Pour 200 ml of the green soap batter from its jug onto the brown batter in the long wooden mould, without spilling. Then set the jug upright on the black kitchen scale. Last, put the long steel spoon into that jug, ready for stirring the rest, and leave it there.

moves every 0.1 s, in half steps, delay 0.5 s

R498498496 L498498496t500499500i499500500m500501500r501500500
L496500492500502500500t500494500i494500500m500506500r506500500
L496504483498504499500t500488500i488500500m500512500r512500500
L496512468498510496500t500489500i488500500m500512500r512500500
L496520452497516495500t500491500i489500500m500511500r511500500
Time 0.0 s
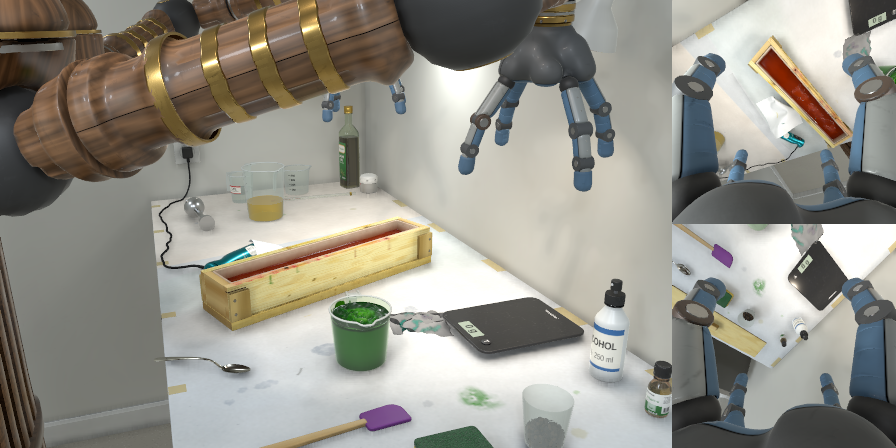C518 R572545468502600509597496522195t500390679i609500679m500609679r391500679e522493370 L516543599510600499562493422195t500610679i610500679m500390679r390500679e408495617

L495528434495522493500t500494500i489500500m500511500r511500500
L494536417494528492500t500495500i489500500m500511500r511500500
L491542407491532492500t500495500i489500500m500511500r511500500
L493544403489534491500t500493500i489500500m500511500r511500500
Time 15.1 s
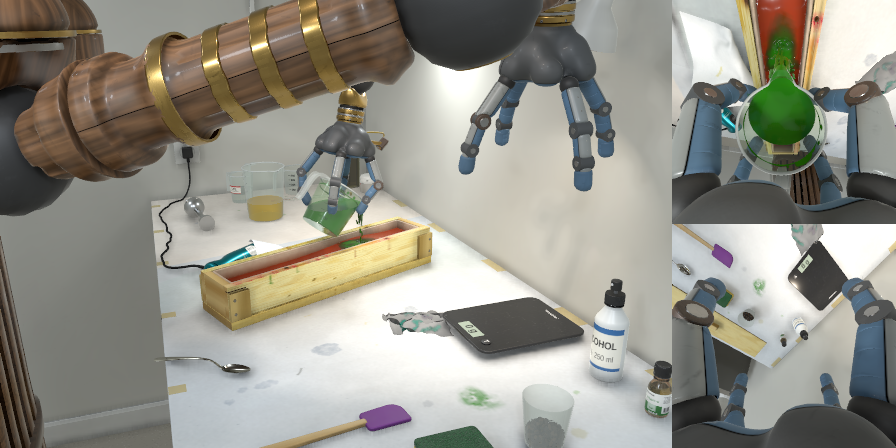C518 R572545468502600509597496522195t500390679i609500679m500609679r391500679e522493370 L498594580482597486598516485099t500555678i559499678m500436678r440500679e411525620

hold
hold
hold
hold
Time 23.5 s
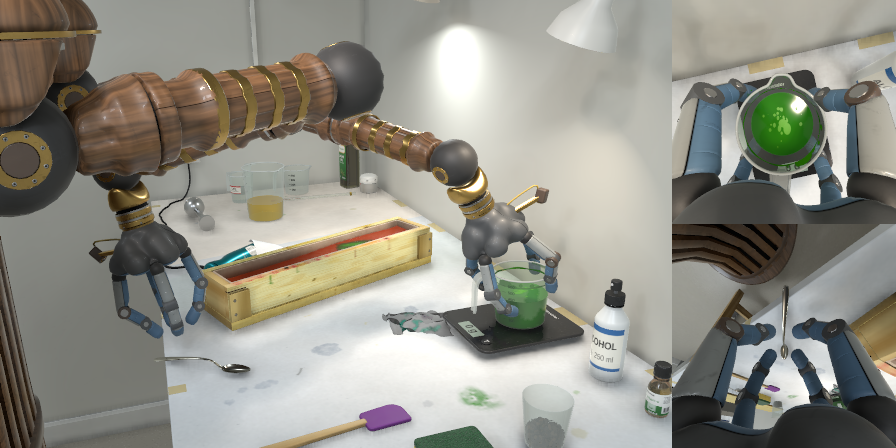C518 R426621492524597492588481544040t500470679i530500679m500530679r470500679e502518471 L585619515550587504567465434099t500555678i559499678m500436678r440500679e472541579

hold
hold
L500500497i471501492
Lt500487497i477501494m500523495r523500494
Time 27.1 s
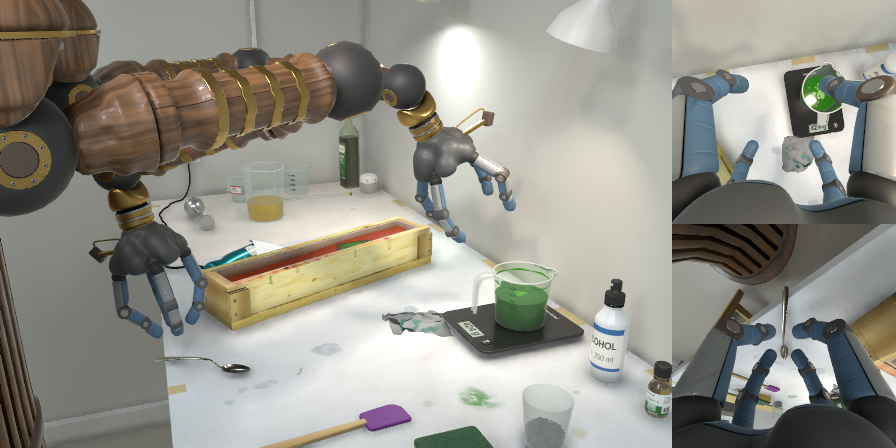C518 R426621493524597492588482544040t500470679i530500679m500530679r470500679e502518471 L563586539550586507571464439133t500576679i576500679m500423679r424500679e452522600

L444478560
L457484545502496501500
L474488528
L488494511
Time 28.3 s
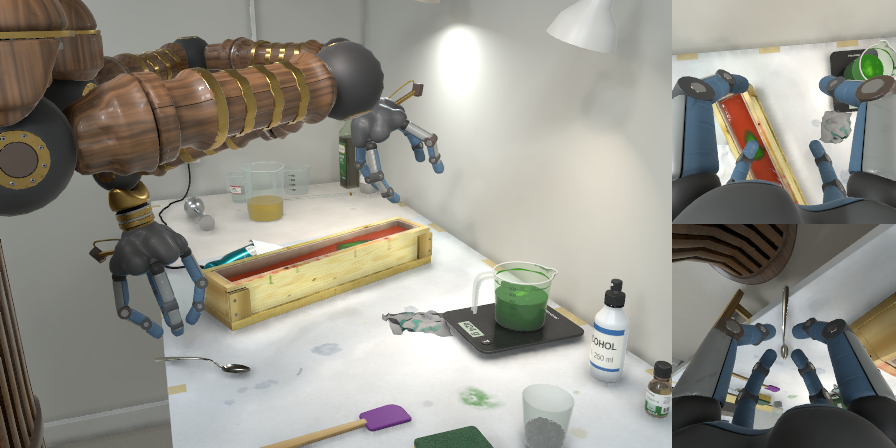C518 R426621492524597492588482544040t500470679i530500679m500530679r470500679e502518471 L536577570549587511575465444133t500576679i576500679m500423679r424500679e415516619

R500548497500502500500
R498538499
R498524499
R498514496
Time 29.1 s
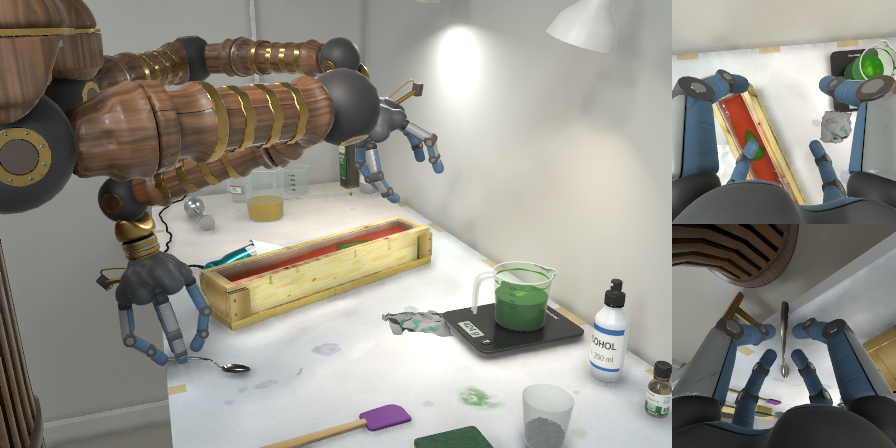C518 R426635493524597490589482542040t500470679i530500679m500530679r470500679e501527472 L536577570549587511575465444133t500576679i576500679m500423679r424500679e415516619

Rm500498500r501500500
Rt500504500i500498502m500495500r505500500
Ri499499502m500495500
Rt500504500i499499502m500494500r505500500
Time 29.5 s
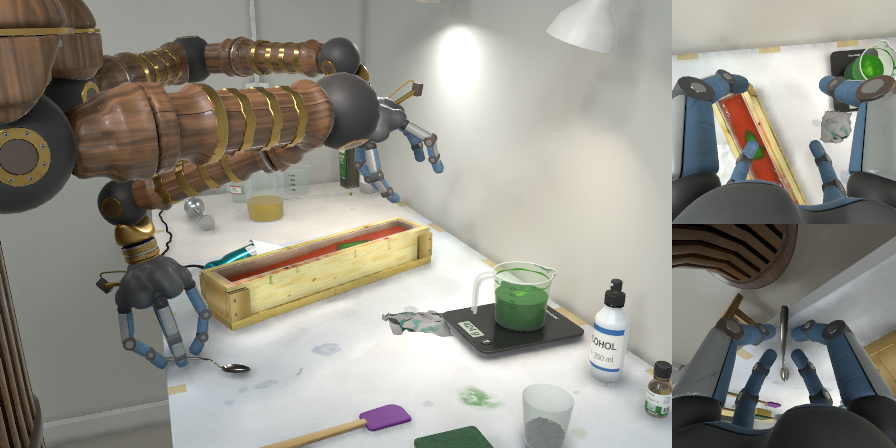C518 R426636493524597491589482542040t500470679i527501677m500530679r470500679e501528472 L536576570549587512575465444133t500576679i576500679m500423679r424500679e415516619

Rt500504501i498499502m500494500r505500500
Rt500499500i498498502m500494500r505500500
R504504495i497498502m500494500r505500500
Ri497498501m500494500r506500500
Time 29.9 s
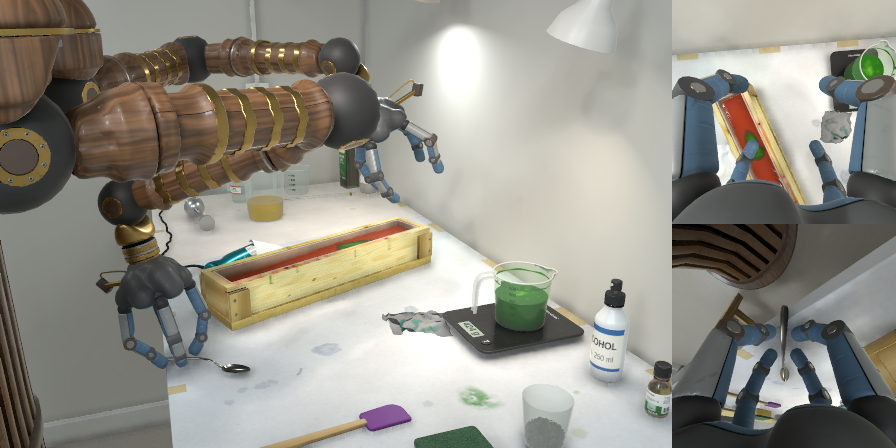C518 R426636493524597492589482542035t500472679i526501677m500527679r473500679e501528472 L536577570549587511575465444133t500576679i576500679m500423679r424500679e415516619

Ri497499501m500494499r506500500
Ri497499501m500493499r506500499
Ri497499501m500494500r506500500
Ri497499501m500499500r501500500
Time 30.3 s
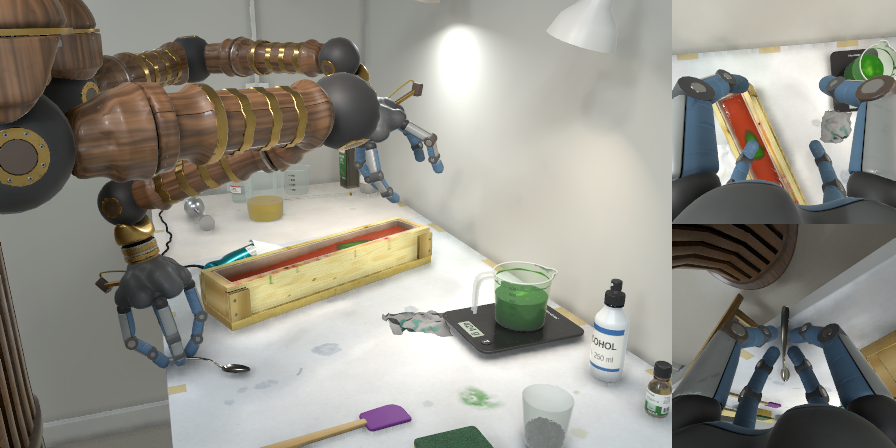C518 R426636493524597491589482542027t500474679i521501678m500520679r478500679e501528472 L536576570549587512575465444133t500576679i576500679m500423679r424500679e415516619

Ri500499500m500498499r502501499
Rt500505498i494499496m499491494r509501494
Ri495499497m499491495
Rr508502496
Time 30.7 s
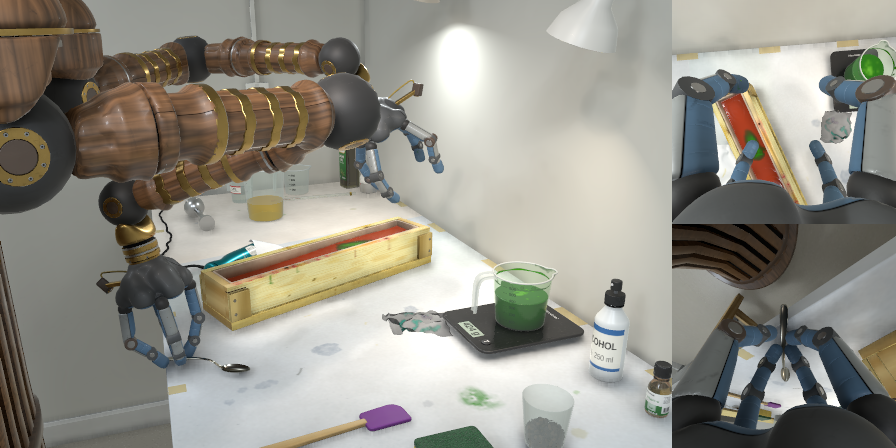C518 R426636493524597491589482542021t500473678i516501678m500514679r484500679e501528472 L536577570549587511575465444133t500576679i576500679m500423679r424500679e415516619

Ri496501498r506502498
Ri496501498r505502498
hold
R503502497m500494497
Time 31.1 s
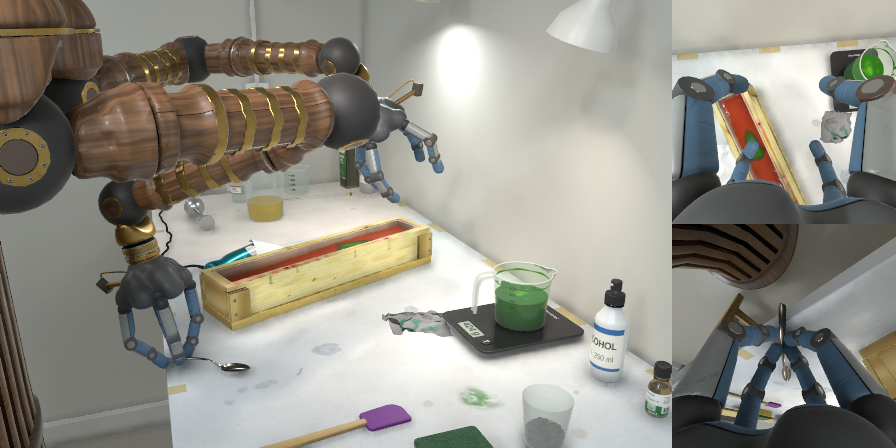C518 R426636493524597491589482542018t500474678i513500677m501511678r487498678e501529472 L536576570549587512575465444133t500576679i576500679m500423679r424500679e415516619

hold
hold
hold
hold
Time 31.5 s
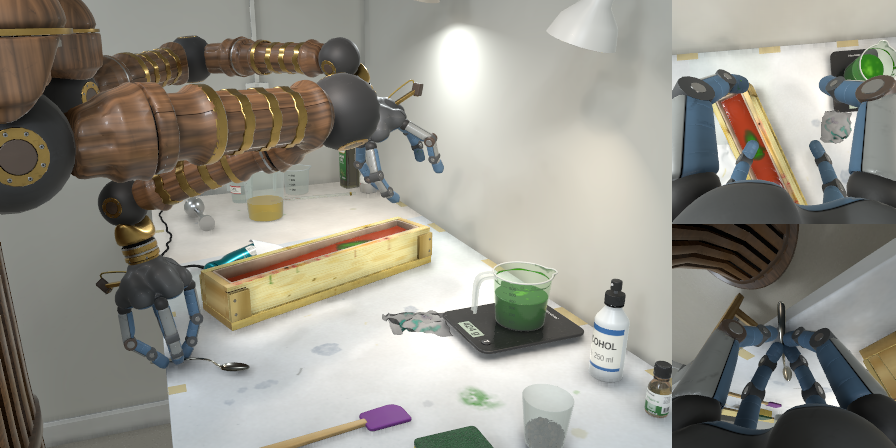C518 R426636493524597491589482542017t500474678i512499677m500510678r489498677e501529472 L536576570549587512575465444133t500576679i576500679m500423679r424500679e415516619

L498498496
hold
hold
hold
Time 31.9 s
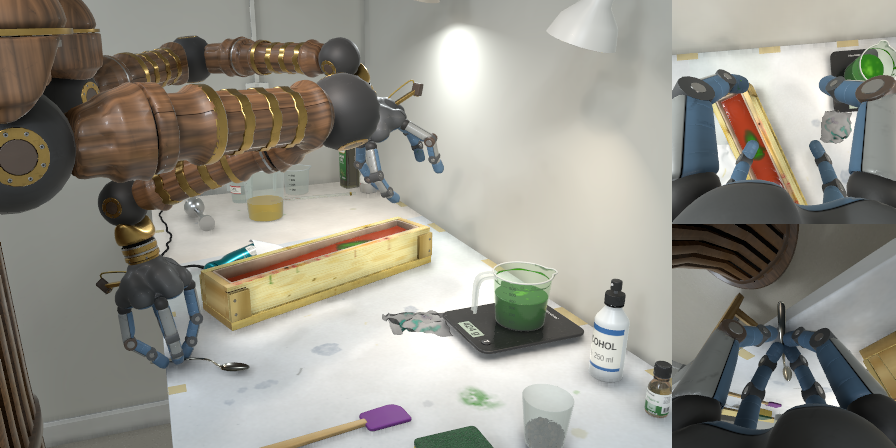C518 R426636493524597491589482542017t500474678i512499677m501510678r489498677e501529472 L536576570549587512575465444133t500576679i576500679m500423679r424500679e415516619

hold
Rr504503498
Ri497500498m499495497
hold
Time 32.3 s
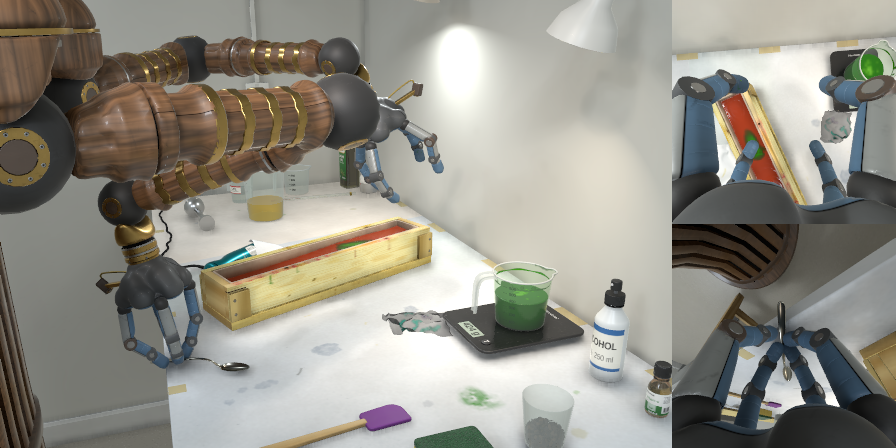C518 R426636493524597491589482542017t500474678i512499677m501510678r489498677e501529472 L536576570549587512575465444133t500576679i576500679m500423679r424500679e415516619

hold
hold
hold
hold
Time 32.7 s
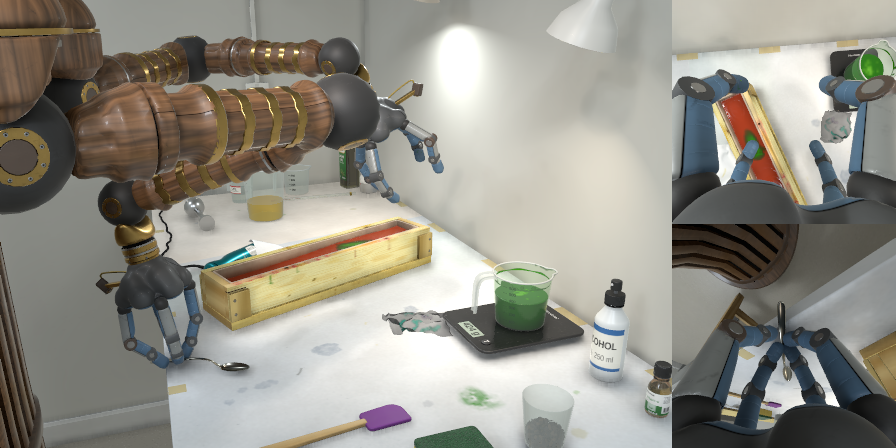C518 R426636493524597491589482542017t500474678i512499677m501510678r489498677e501529472 L536576570549587512575465444133t500576679i576500679m500423679r424500679e415516619

hold
hold
hold
hold
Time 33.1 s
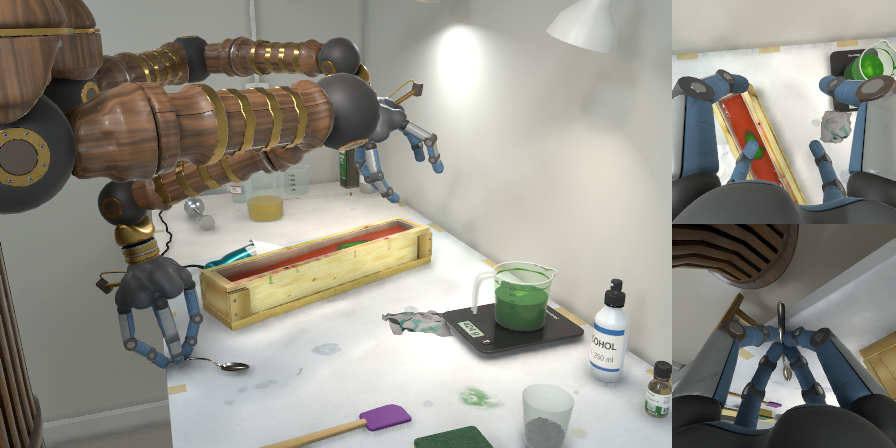C518 R426636493524597491589482542017t500474678i513499677m501510678r489498677e501529472 L536576570549587512575465444133t500576679i576500679m500423679r424500679e415516619

hold
hold
hold
R503500497
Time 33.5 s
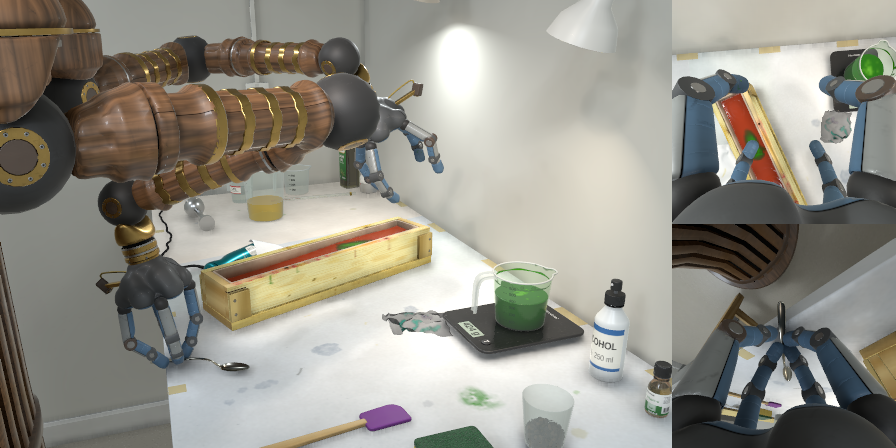C518 R426636493524597491589482542017t500474678i513499677m501510678r489498677e501529472 L536576570549587512575465444133t500576679i576500679m500423679r424500679e415516619

R503498497t500503499i501500499m499500498r500502499
Rt500502500i508500501m499509501r492502501
R503496497t500501500i513501502m499516501r486502502
Rt500501500m499514502r486502502
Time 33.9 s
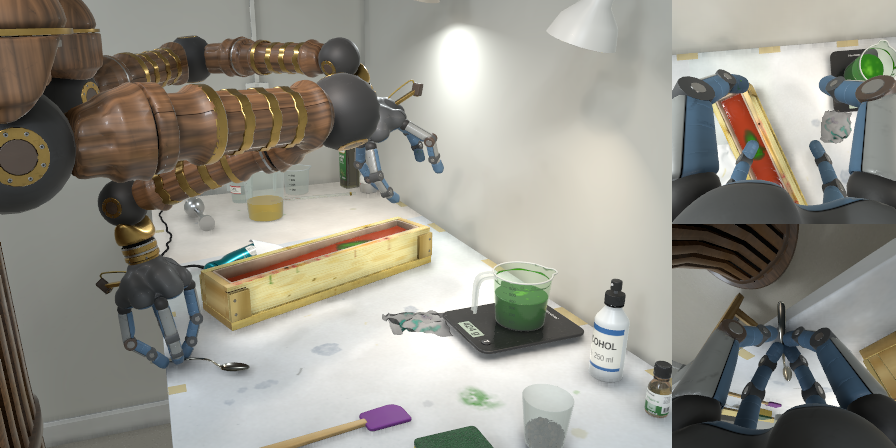C518 R426636493524597491589482542017t500474678i513499677m501510678r489498677e501529472 L536576570549587512575465444133t500576679i576500679m500423679r424500679e415516619

Rt500502500
R504498495502498504500r496500501
R508498494504496511500t500503499i502500501
R509500492506496515500t500504499i501501501m501500500e540496452
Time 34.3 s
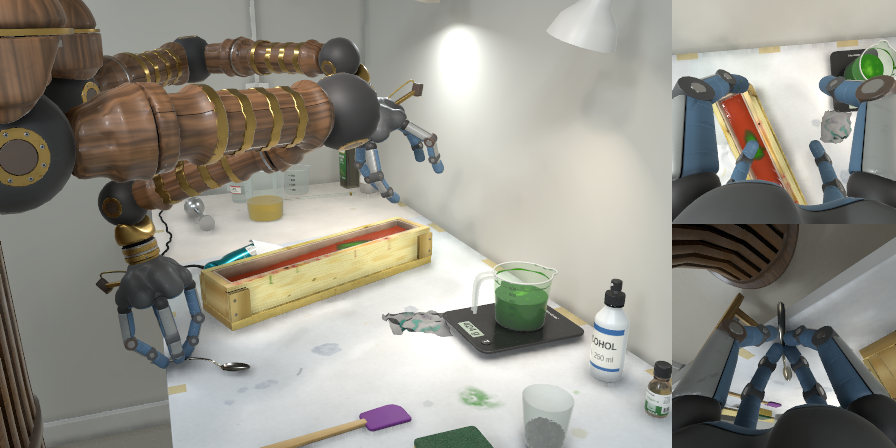C518 R426636492524597491589482542021t500473679i516499677m500514677r486499677e501529472 L536577570549587512575465444133t500576679i576500679m500423679r424500679e415516619

R509500492506496515500t500505498
R507502495504496508500
R504504498
R498502499t500499500
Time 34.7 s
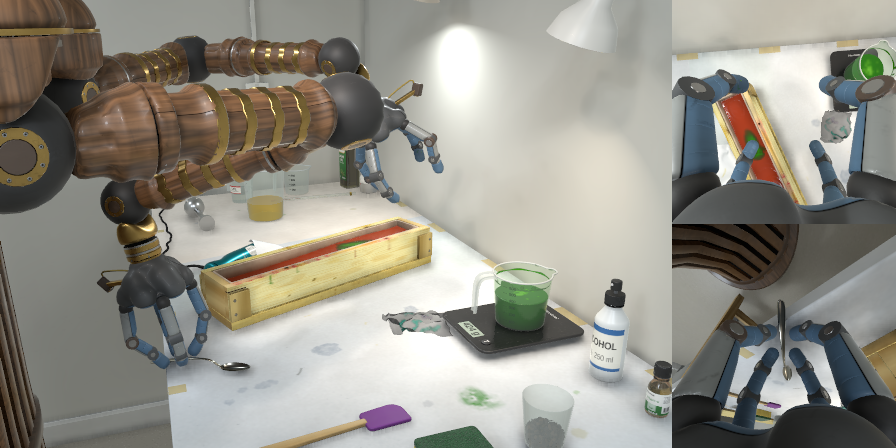C518 R427635492522597492589484543034t500472680i525499678m499525679r475500679e502528471 L536576570549587511575465444133t500576679i576500679m500423679r424500679e415516619

hold
hold
Rt500498501
R500500497502500501500t500501501i498499500m500497500r503500500
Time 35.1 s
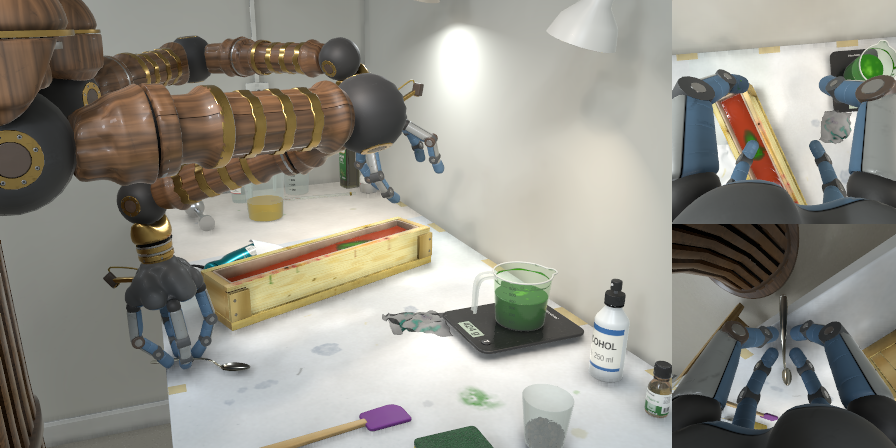C518 R428636491513599495589490545030t500476678i525500679m500525679r474500679e509528462 L536577570549587512575465444133t500576679i576500679m500423679r424500679e415516619

R501502496504498508500t500504501i496500500m500495500r506500500
R501504496506498515500i495500500
R501502496505498512500t500505500i495500500m500495500r506500499
Rt500505500i495500500m500495500r506500500
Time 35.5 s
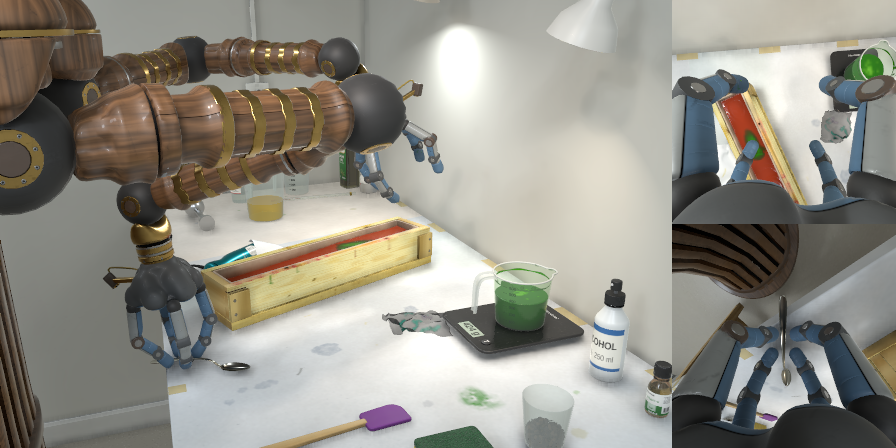C518 R428636492513599495589490545030t500476678i525500679m500525679r474500679e509528462 L536576570549587511575465444133t500576679i576500679m500423679r424500679e415516619

Rt500505500i495500500m500495500r506500500
Rt500505500i495500500m500494500r505500500
Rt500501500i497500500m500494500r506500500
Rt500503498i495500497m500495497r506500497
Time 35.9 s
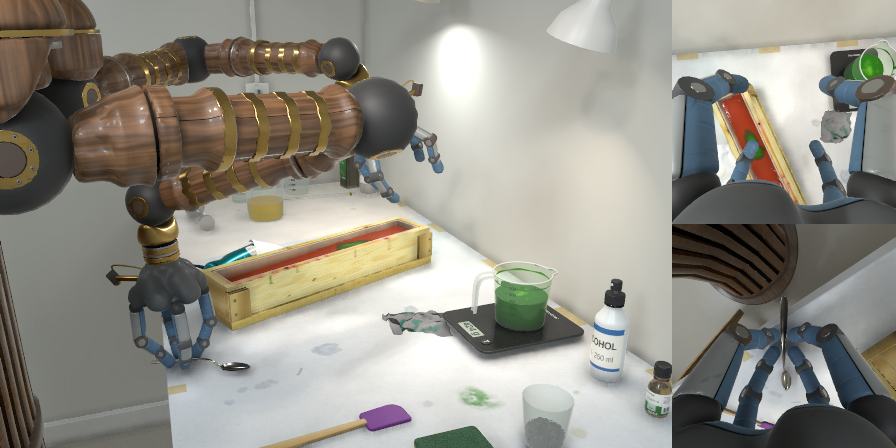C518 R428636491506600498589496545022t500480679i521500679m500521679r479500679e513529457 L536576570549587512575465444133t500576679i576500679m500423679r424500679e415516619

Rt500509494i487499492m499487491r514501491
Rt500514491i480499487m498481486r521502485
Rt500513492i481498488m498481487r520503486
Rt500509495i487500492m499487492r515500490
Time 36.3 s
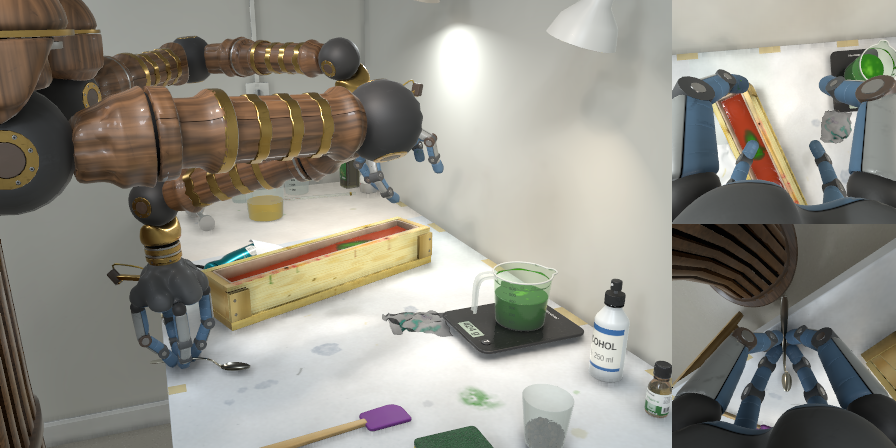C518 R428636491505600498589496546012t500485679i517501680m500517680r484500680e514530455 L536576570549587511575465444133t500576679i576500679m500423679r424500679e415516619

Rt500506496i490501494m501489494r513500492
R500502497t500507496i489501493m501488493r514500491
Rt500499501i501501501m501501501r502500499
R500498497t500504498i493501496m501493496r510500494
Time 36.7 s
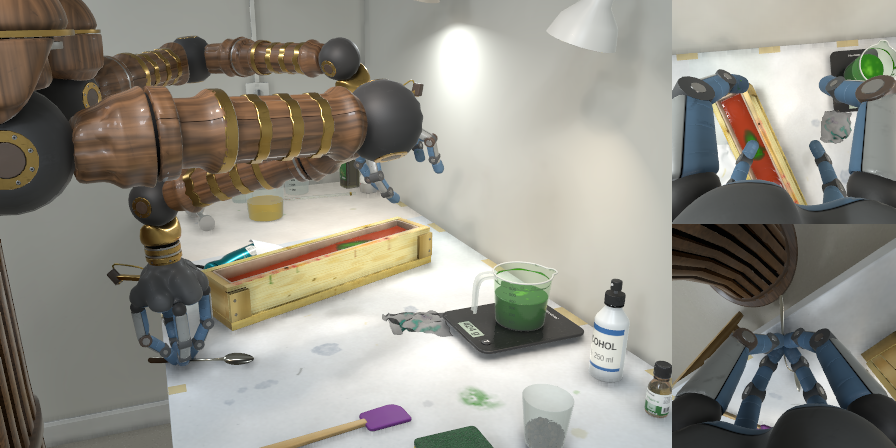C518 R428636491505600498589496546001t500490676i509499675m499510675r490500676e514530455 L536577570549587512575465444133t500576679i576500679m500423679r424500679e415516619

R500496497t500505497i492501495m501492495r511500493
R498492499t500504498i493501496m501493496r510499495
R498488499t500504498i492501496m501492495r511499494
R500484497t500505497i491501495m501490494r512499493
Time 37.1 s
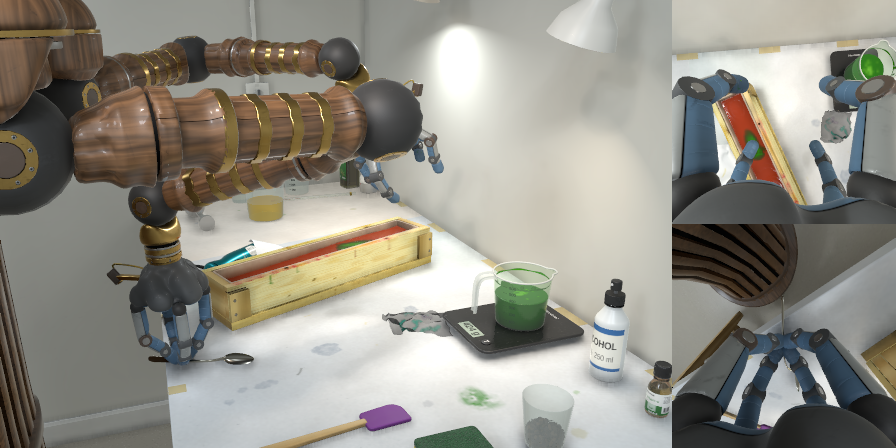C518 R428636491505600499589496546000t500490676i509499675m499510675r490500676e514529455 L536577570549587512575465444133t500576679i576500679m500423679r424500679e415516619

R498484496t500497502i504501503m500503502r499499501e503486497
Rt500502499i496501498m500495498r507499496e501490498
R498496499t500508495i488501492m501487492r515499490
Rt500499502i502501502m501502502r498500501
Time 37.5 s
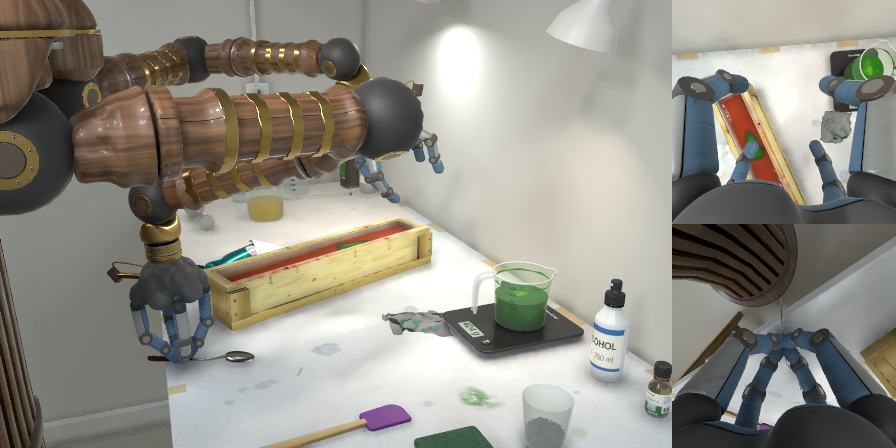C518 R428635491505600499589496546001t500490676i510499675m500511676r489501677e514529455 L536577570549587511575465444133t500576679i576500679m500423679r424500679e415516619

Rt500501502i500501503m500504502r497500502
R498498496
R501492496t500505500i496500501
R503484497t500506499i494500499r499500500
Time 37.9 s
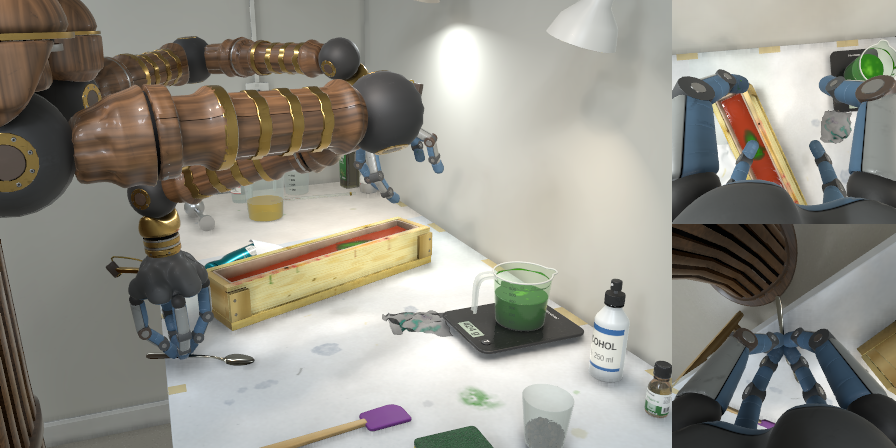C518 R428632491505600499589496546003t500489677i511499676m500511677r489500677e514527455 L536576570549587512575465444133t500576679i576500679m500423679r424500679e415516619

R504480495t500506497i491499495m500493497r508500496
R501488496t500512493i482499489m500483492r517499491
Rt500517489i475498483m501476486r524499486
Rt500514491i480498487m501482489r519499489
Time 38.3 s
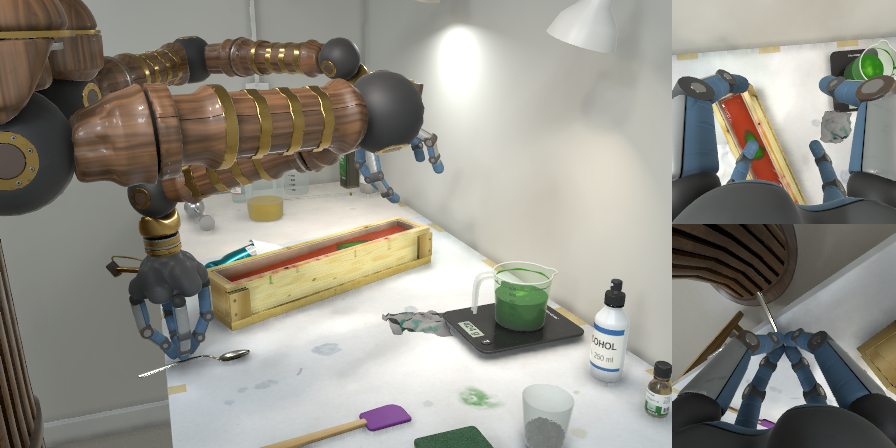C518 R428632491505600498589496546007t500488680i512501680m500515679r486500679e514527455 L536577570549587511575465444133t500576679i576500679m500423679r424500679e415516619

R495498496501498498500t500510493i484499489m500486491r515500491
R491498495500494497500t500498497i497500495m500498496r502500496
R484498492499486494500t500485501i513500499m499511500r488500500
R475496490501478490500t500483501i518501501m499516501r483501501
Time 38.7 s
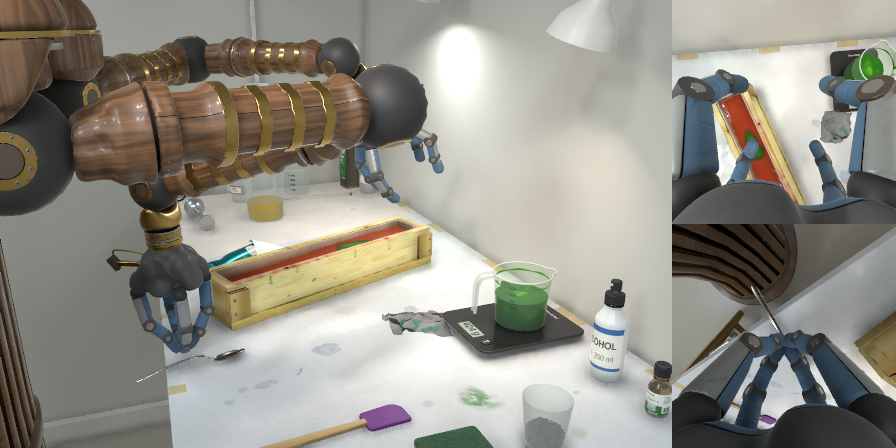C518 R429629491505600499589496546001t500491679i510501679m499512678r489501678e515525453 L536576570549587512575465444133t500576679i576500679m500423679r424500679e415516619

R468496489500472487500t500486501m499514503
R463498488499470486500i509500502m500508502r492500502e457488561
R462504486499468486500e449492564
R462510486499468486500i500499500e448496563
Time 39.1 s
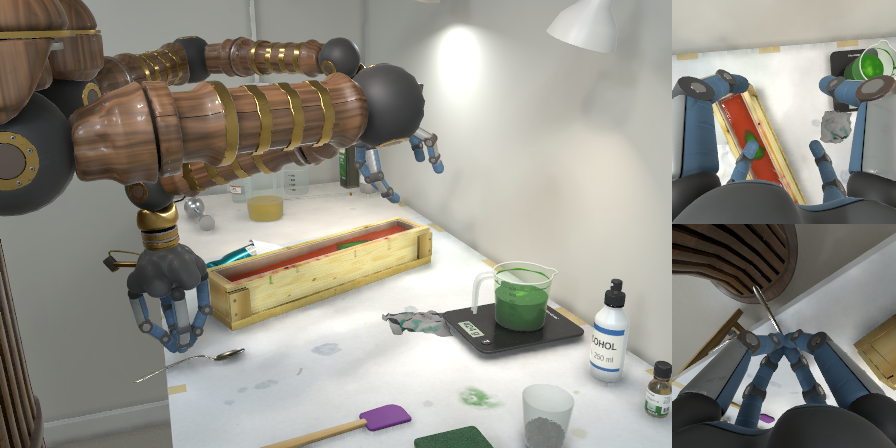C518 R428629490507600499587495549004t500489678i511501678m500512677r488500677e514525455 L536577570549587512575465444133t500576679i576500679m500423679r424500679e415516619

R465516486499470486500m501500500e449504559
R466520487499470489500t500501500e447510552
R472514490501476490500r501499500e454504543
R479510491501484493500
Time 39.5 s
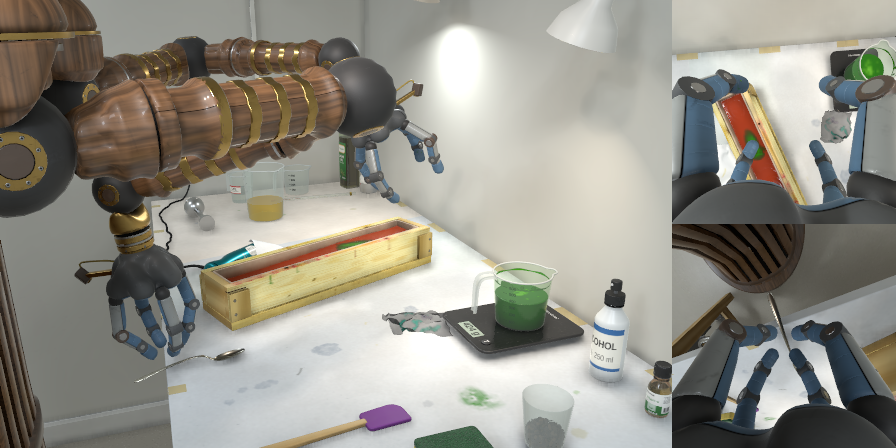C518 R422629488516599501574487566034t500473679i527501679m499527679r473501679e506523466 L536577570549587512575465444133t500576679i576500679m500423679r424500679e415516619

R488504493500492497500
R495502496498496499500
hold
hold
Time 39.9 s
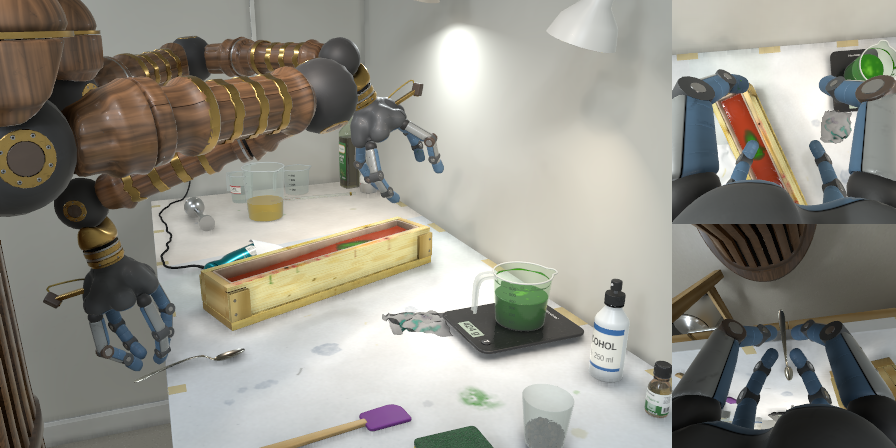C518 R415632486525597505555482581034t500473679i527501679m500527679r473501679e493524480 L536577570549587511575465444133t500576679i576500679m500423679r424500679e415516619

hold
R495516496501500496500
R493534496502500494500
R494536498502500494500
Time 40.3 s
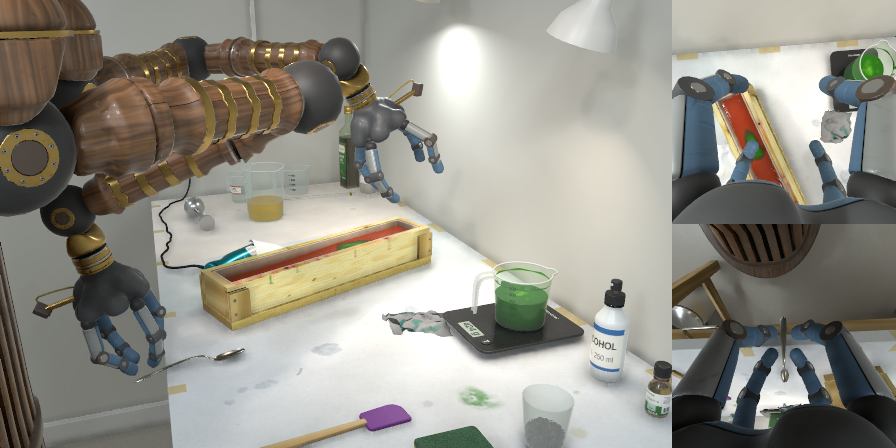C518 R413633486527596506550481585034t500474679i527501679m500527679r474500679e488524484 L536577570549587512575465444133t500576679i576500679m500423679r424500679e415516619

R498530496
R500520497e499506502
R500512497
hold
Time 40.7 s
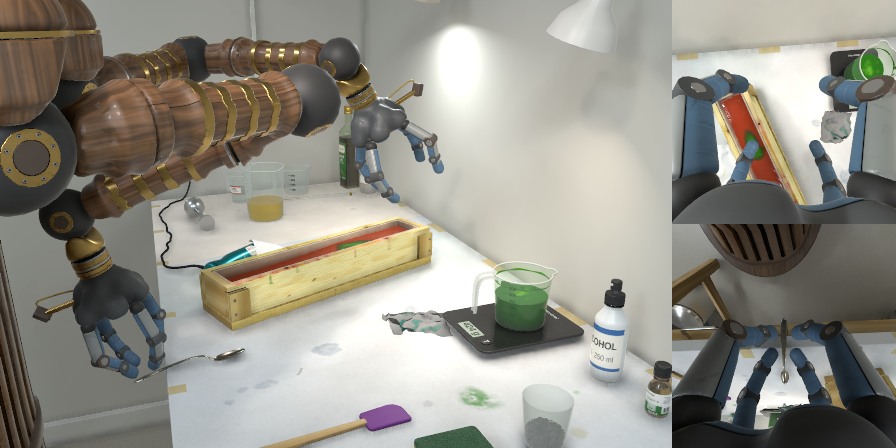C518 R412636486529596506549480585034t500474679i527501679m500527679r474500679e487526485 L536577570549587512575465444133t500576679i576500679m500423679r424500679e415516619

hold
hold
R500498497t500505500i494499499m500495500r505500500
R503498497
